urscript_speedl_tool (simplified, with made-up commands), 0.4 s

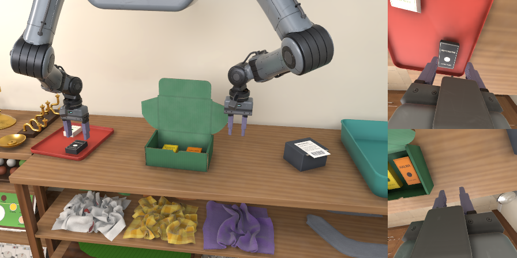R 159 522 1081, 0 100 0, 99 0 -16, 35. L -457 612 1216, 0 100 0, 96 0 -27, 69. Base. Camera 1544, 1 43 90, 100 -1 0

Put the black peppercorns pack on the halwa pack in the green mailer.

right: speedl(in_tool([0.000, 0.000, 0.000, 0.00, 0.00, 0.00]), a=5)
right: rq_move(161)
left: speedl(in_tool([-0.003, -0.028, 0.008, 0.00, 0.00, 0.00]), a=5)
left: rq_move(68)
set_base([0.000, 0.000, 0.000])
